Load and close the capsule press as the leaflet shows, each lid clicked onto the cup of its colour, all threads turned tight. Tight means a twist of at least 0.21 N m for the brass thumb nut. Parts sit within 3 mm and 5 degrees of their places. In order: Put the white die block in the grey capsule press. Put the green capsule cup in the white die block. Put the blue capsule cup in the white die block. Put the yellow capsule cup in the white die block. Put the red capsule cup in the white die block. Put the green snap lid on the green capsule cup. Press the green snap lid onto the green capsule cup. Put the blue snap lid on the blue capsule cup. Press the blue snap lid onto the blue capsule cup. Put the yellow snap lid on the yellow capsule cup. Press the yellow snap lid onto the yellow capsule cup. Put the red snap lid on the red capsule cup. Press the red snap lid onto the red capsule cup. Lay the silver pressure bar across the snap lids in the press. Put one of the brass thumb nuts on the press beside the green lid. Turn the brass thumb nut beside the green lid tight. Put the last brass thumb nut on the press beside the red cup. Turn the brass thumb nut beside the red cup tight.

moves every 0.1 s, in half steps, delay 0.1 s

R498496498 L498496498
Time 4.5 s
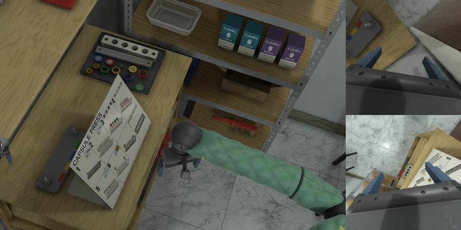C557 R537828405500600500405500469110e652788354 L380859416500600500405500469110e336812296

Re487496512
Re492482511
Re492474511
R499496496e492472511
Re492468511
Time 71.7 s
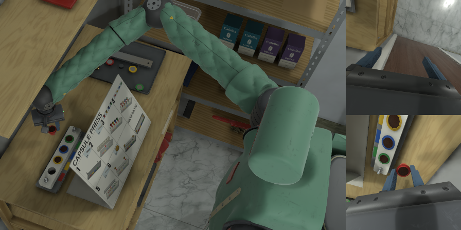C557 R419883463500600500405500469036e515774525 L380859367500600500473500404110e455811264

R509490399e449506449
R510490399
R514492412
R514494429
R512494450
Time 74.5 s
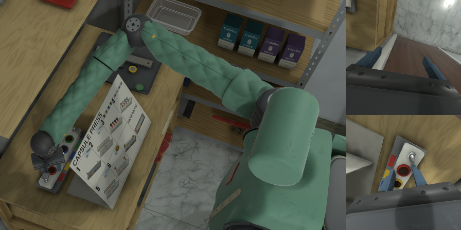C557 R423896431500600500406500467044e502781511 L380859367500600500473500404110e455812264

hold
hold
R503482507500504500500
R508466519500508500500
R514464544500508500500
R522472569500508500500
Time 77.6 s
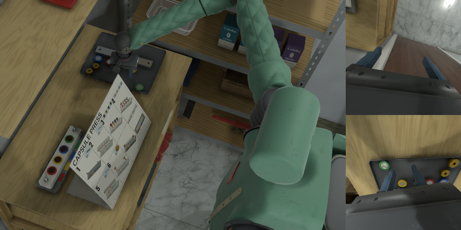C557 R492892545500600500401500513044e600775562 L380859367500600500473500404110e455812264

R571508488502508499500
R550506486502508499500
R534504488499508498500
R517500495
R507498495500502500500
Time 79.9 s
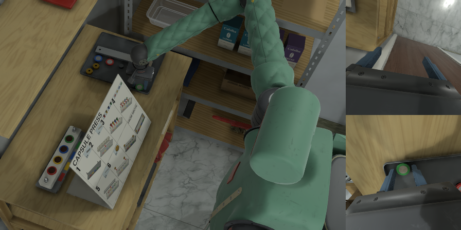C557 R502905542500600500402500519044e606779562 L380859367500600500473500404110e454812264

hold
R502498499
R500496500500500500497
R501496497500500500496
R501496497
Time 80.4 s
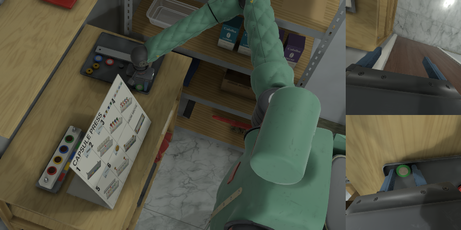C557 R502907542500600500402500519041e605779562 L380859367500600500473500404110e454812264

R501496497500500500497
hold
R502496499500500500497
hold
hold
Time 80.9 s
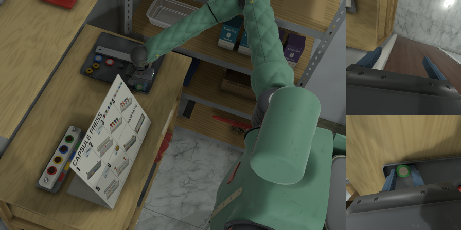C557 R502907542500600500402500519036e605779562 L380859367500600500473500404110e455812264

hold
hold
R501484497
R501470497
R501458497500496500500
R496448500500490500500
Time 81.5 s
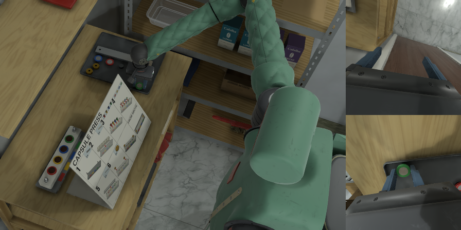C557 R502900542500600500401500517036e608778562 L380859367500600500473500404110e454812264

R471440508500488500500
R445438514500490500500
R426446509500490500500
R414454501500490500500
R411460484502490499500
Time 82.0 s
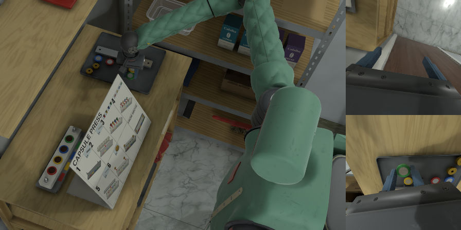C557 R486887544500600499400500508036e599776562 L380859367500600500474500404110e454812264

R420466468503490501500e406488491
R424470451501488502500
R431474437500488500500
R437482426500490500500
R444490421501490502500
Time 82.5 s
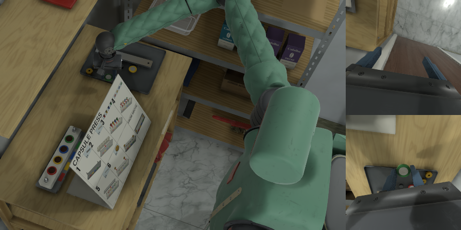C557 R464881528500600500400500497036e578774559 L380859367500600500473500404110e455812264

R449494417501490502500e416500478
R452496414500490500500e407500473
R456498414500490500500e411502472
R460502413500490500500
R462502407500490500500
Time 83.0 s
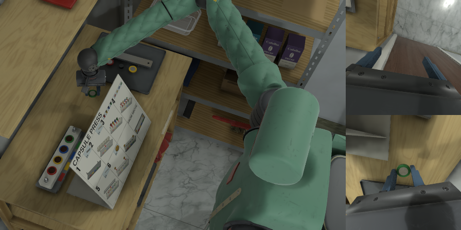C557 R452881508500600500401500488036e559773553 L380859367500600500473500404110e454812264

R464506407500488500500
R463506409500488500500
R465510409500490500500e413514456
R466512410500490500500e416510454
R466510410499490503500
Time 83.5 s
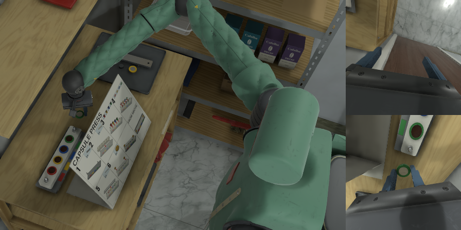C557 R442884483501600500403501478036e539775544 L380859367500600500473500404110e455812264

R471510423499490503500
R475508434500490500500
R484506450500490500500
R490502465500490500500
R496498484500494500500
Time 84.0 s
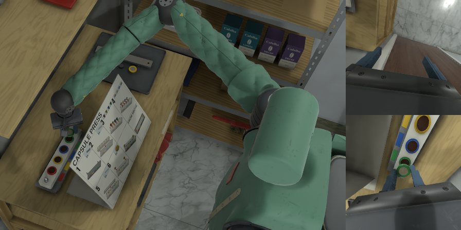C557 R436887467500600500405501468036e528778536 L380859367500600500473500404110e455812264

hold
hold
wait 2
R503498501
hold
R503498501
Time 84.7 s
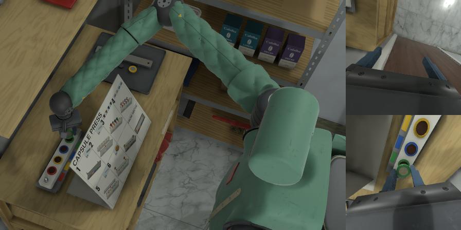C557 R436887466500600500405500468036e528778536 L380859367500600500473500404110e455812264

hold
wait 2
R502504499
R501514497
R501524497
R501528497
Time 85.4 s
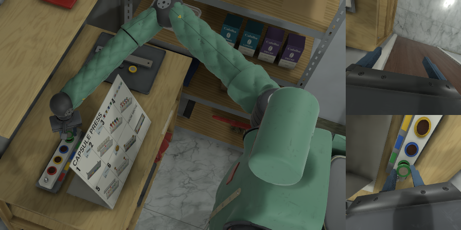C557 R435891466500600500405500468036e527780535 L380859367500600500473500404110e455812264

R502524499e481516484
R502514499
R502508499
R504506498500498500507
hold
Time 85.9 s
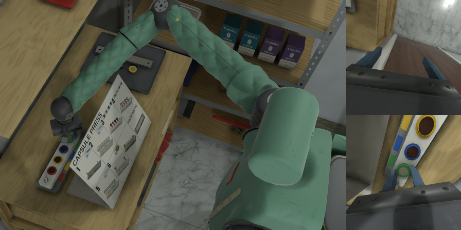C557 R435896466500600500406501467040e526782534 L380859367500600500473500404110e455812264

hold
hold
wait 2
R503486501
R503478501501500502479
R502482499
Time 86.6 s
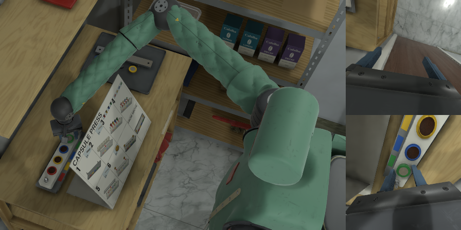C557 R435894466500600500406500467043e526781535 L380859367500600500473500404110e455812264

hold
R502498499
hold
hold
hold
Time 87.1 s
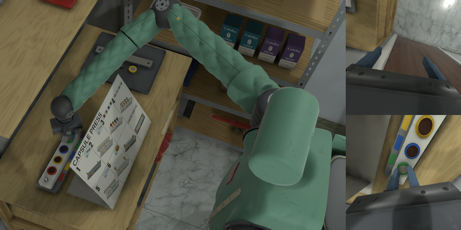C557 R435893466500600500406500467022e526780535 L380859367500600500473500404110e455812264

R504502498
R502508499
R502514499
R502514499
R503522501
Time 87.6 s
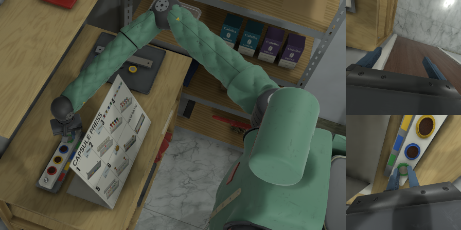C557 R435895466499600501406500467022e526781534 L380858367500600500473500404110e455812264

R503528501
R503528501
hold
hold
hold
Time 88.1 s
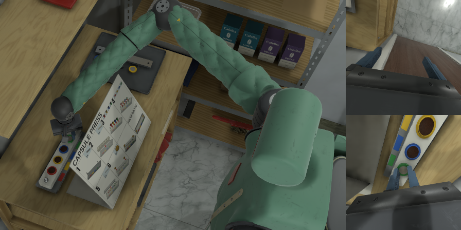C557 R435895466500600500406500467022e526782534 L380859367500600500473500404110e454812265

R503510501
R503490501
R504472509500502500500
R509460522500502500523
R519468546500502500500
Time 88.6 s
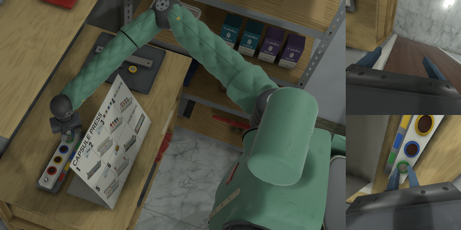C557 R435891469501600500405501468022e528780536 L379859367500600500474500404110e454812264

R526484569e533494523
R528496590498504501500e541502526
R527502597e543506526
R528506601500502500500
R527504599
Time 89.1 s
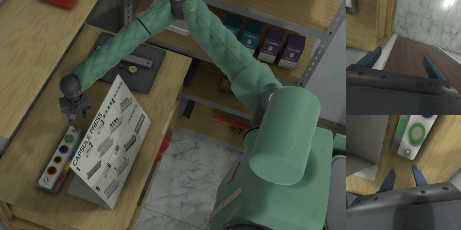C557 R443890495500600499405500470045e543778546 L380859367500600500473500404110e455811264

R527502599503502501500
R527500597
R529500598500502500500e529504514
R529500596500504500500
R525500598
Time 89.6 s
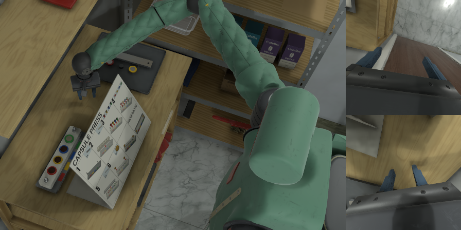C557 R449891520500600500404500472045e559778553 L380859367500600500473500404110e454813264

R524500600
R523502599500502500500e515508505
R522500597
R519500598502502499500
R517502599502504499500
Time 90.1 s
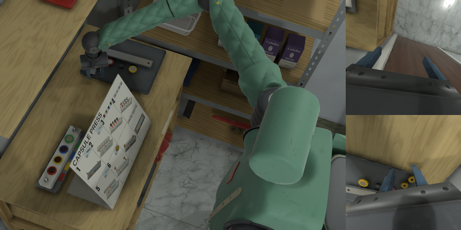C557 R455892549500600500404500474045e569779557 L380859367500600500473500404110e455812264

R510500599
R505500597e480516493
R499500587501502502500e466512490
R492498570e462512487
R489496548502502499500e462518485
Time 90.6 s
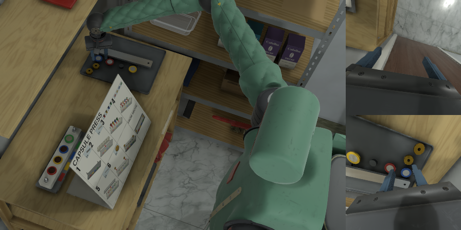C557 R454894575500600500403500476045e568780556 L380859367500600500473500404110e455812264

R489496532502502499500e462518485
R495498513
R500496504
hold
hold
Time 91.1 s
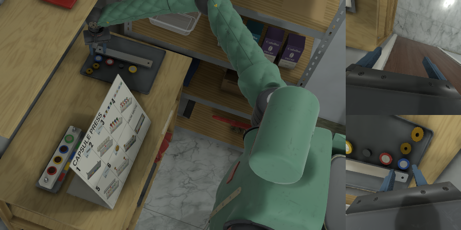C557 R453894579500600500403500477045e566782556 L380859367500600500473500404110e455812264

hold
hold
R500494496
hold
R502494495
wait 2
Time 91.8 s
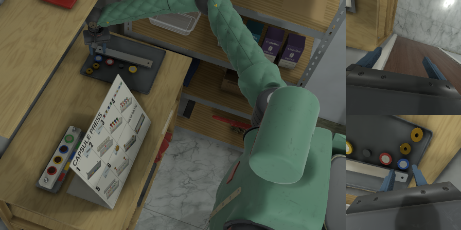C557 R453894578500600500403500477045e566781556 L380859367500600500473500404110e455812264

hold
R501524497500502500500
R501548497
R501544497
R501526497
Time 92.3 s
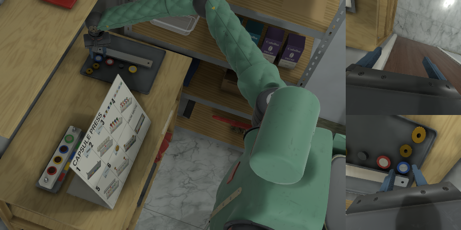C557 R453902578500600500403500477045e563785554 L380859367500600500473500404110e455812264

R504512498
R504506498
hold
hold
R502496499500500500497
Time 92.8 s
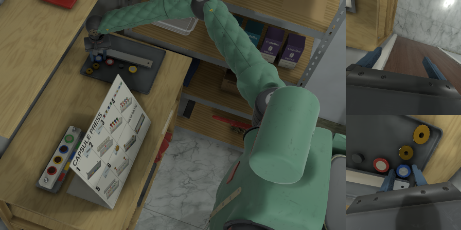C557 R453904578500600500403500477045e563787554 L380859367500600500473500404110e455812264

R502496499500500500496
hold
R501494497500500500497
hold
R503494497500500500497
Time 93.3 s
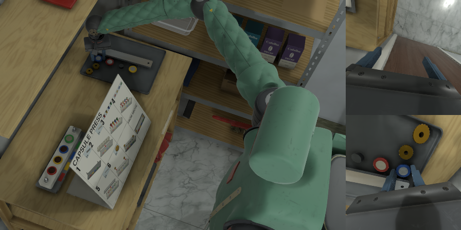C557 R453905578500600500403500477038e563787554 L380859367500600500473500404110e455812264

hold
R501496497503500501497
hold
R502496499500500500500
R502496499500500500496
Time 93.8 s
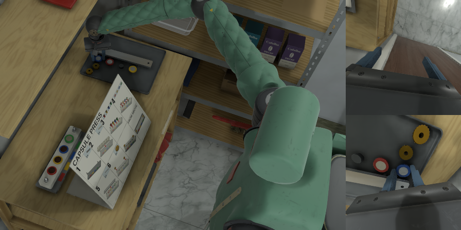C557 R453905578500600500403500477036e563787554 L380859367500600500473500404110e455812264

R501496497500500500508
hold
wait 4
R503482497
R502468495500498500500
R500458485
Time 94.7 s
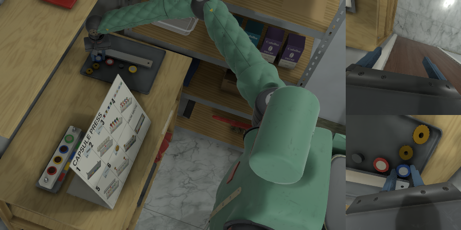C557 R453903578500600500403500477036e564786554 L380859367500600500473500404110e455812264

R497456467500498500500
R490456439e481482495
R486462419500498500500
R484466407
R483474399499498498500
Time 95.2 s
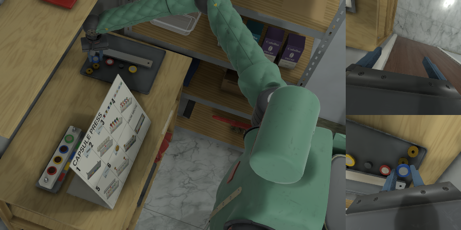C557 R451893564500600500403500475036e565779555 L380859367500600500474500404110e455812264

R482478397
R484482396500498500500e457494485
R484484398
R485486400500498500500
R484488397
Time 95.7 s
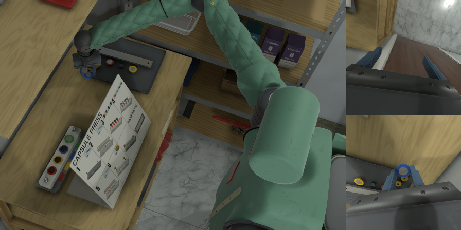C557 R445888533500600501404500473036e559777553 L380859367500600500473500404110e455812264

R483490401500498500500
R483492401e442504474
R484494398498498501500e439502471 Le495508519
R484494398498496501500e436504470
R484496398e434510466
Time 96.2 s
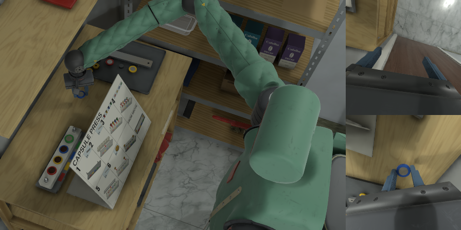C557 R441887506500600500404500471036e548776548 L380859367500600500473500404110e455813264

R482492397500498500500
R484496396
R485502400500498500500
R482494397e427510454
R483496399500498500500e426508450
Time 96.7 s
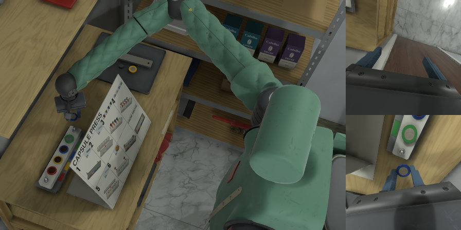C557 R436887481500600500405500470036e533776540 L380859367500600500473500404110e455812264

R484498403500498500500e433514452
R487498410e437516452
R491500430498498501500e448516458
R491498447498496501500
R495498466
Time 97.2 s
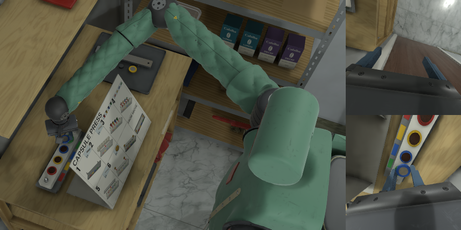C557 R432887457500600500405500468036e520777530 L380859367500600500473500404110e455812264

R499498483
hold
hold
hold
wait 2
R503498503
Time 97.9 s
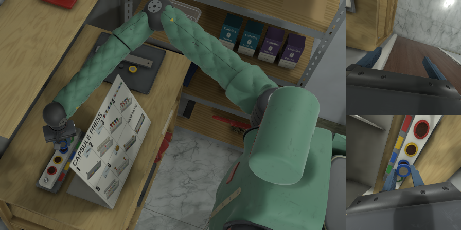C557 R431887454500600500405500467036e519778529 L380859367500600500473500404110e455812264

hold
hold
hold
R501504497
R501514497
R502524499
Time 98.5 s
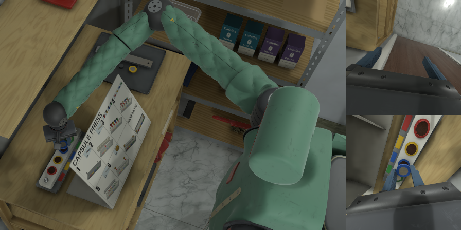C557 R431889454500600500406500467036e519779529 L380859367500600500473500404110e455812264

R502530499
R502524499
R502514499
R503508501
R503506501501500502510
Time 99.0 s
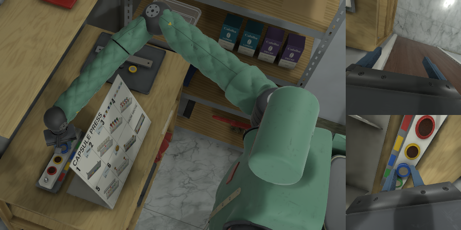C557 R431895454500600500405500467036e518782528 L380859367500600500473500404110e455812264

R504502498500500500507
hold
hold
hold
hold
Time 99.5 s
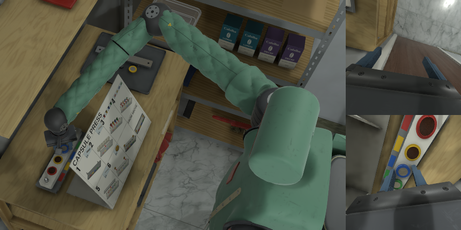C557 R432896454500600500405500467043e518783528 L380859367500600500473500404110e455812264

hold
hold
R503486501
R503478503501500502479
R503484503
R503492501
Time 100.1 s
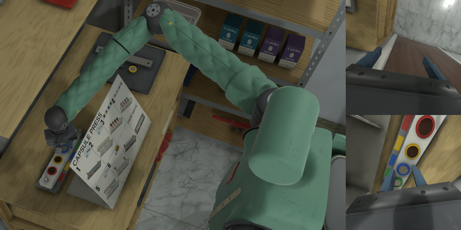C557 R432893454500600500406500467031e519781529 L380859367500600500473500404110e455812264

R502496499
R502498499
R503504501
R503508501
R502512499
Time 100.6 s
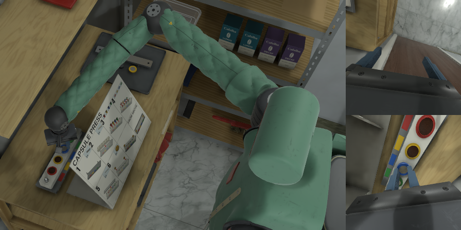C557 R432894455500600500405500467022e519782528 L380859367500600500473500404110e455812264

R502514499
R502522499
R503530501
hold
hold
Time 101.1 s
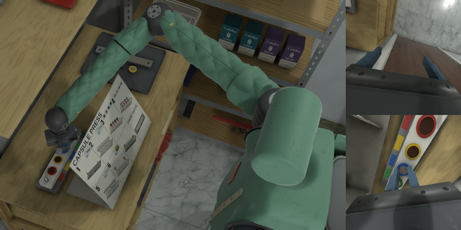C557 R432895455499600500405500467022e518783528 L380858367500600500473500404110e455812265

R502510499e487506488
R503490501
R506474509500500500500
R512460519500500500523
R524468542
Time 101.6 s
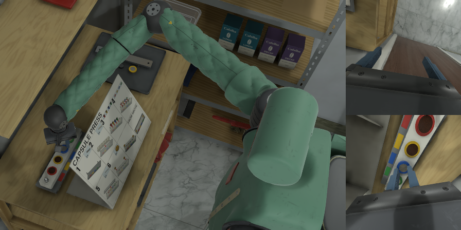C557 R432890458500600500406500467033e520779530 L379859367500600500473500404110e455812264

R532484567
R533494586500502500500
R532500595e549504534
R533504592e544502529
R533502592e546504529
